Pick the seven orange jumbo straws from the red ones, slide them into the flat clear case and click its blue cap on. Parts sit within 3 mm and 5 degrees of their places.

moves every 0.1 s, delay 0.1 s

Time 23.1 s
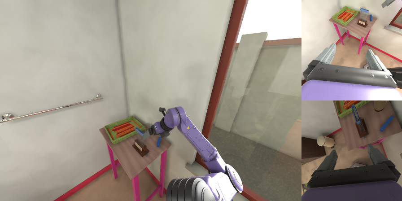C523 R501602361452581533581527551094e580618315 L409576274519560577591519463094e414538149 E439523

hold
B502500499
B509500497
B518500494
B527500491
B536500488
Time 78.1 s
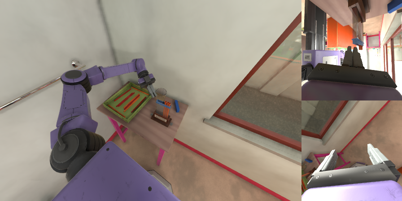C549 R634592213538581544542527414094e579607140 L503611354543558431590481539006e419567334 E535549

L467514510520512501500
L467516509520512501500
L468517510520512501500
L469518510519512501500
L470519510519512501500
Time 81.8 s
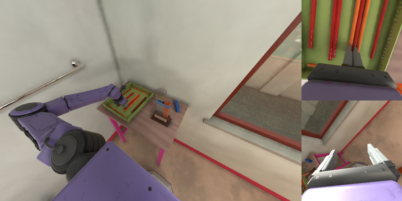C549 R634592213538581544542527414094e579607140 L450658374517596524582500443030e387581302 E535549

L499502500
L499501500
L499498500
L499495500
L497494501
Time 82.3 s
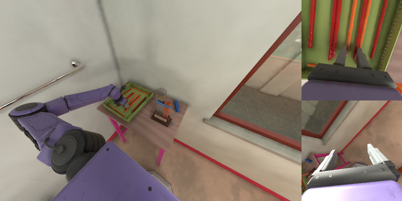C549 R634592213538581544542527414094e579607140 L450658374517596523582500443032e387581301 E535549

L494496502
L492498503
L492499504
hold
hold
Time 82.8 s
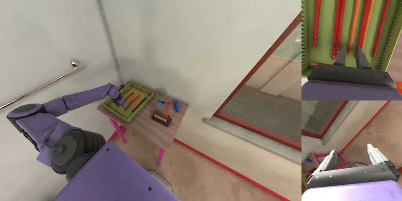C549 R634592213538581544542527414094e579607140 L448657375517596524582500443032e386582300 E535549

hold
L500500500500500500481
hold
hold
hold
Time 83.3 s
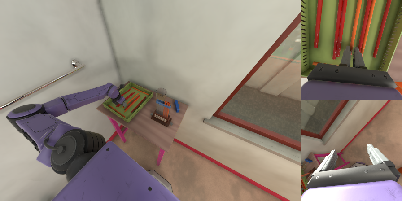C549 R634592213538581544542527414094e579607140 L447657375517596523582500443013e386582300 E535549

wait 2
L499503501
L499507501
L499510501
L500511500
hold
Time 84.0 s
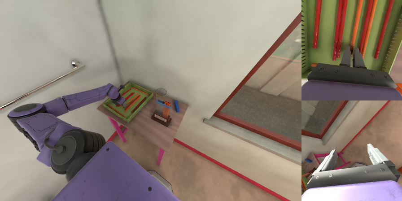C549 R634592213538581544542527414094e579607140 L447659375517596523582500443013e387582301 E535549

hold
hold
hold
L500500500500500500496
hold
hold
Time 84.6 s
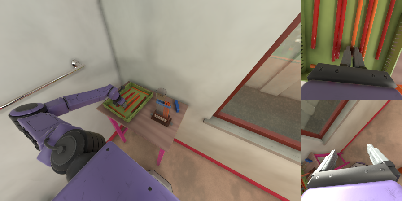C549 R634592213538581544542527414094e579607140 L447660375517596523582500443010e387582301 E535549

hold
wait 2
L500494500
L500485500499500500500
L502469499497498500500
L505455497495497500500
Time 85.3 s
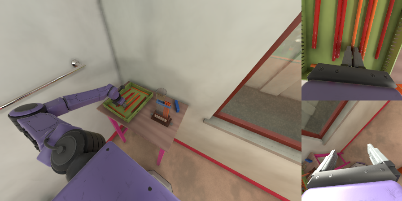C549 R634592213538581544542527414094e579607140 L447657375517596523582499443009e386582300 E535549

L512447494490494500500
L519446491485491500500
L527450488481489500500
L530455487479488499500
L531459486478487499500
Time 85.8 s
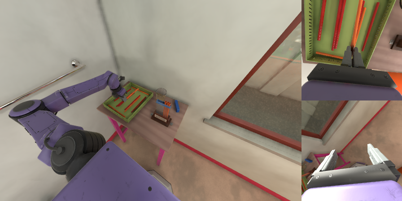C549 R634592213538581544542527414094e579607140 L454636372515599507588490453009e390578307 E535549

L532460486478487499500
L532460485479487500500
L532460486479488500500
L532460486479488499500
L532460487479488499500
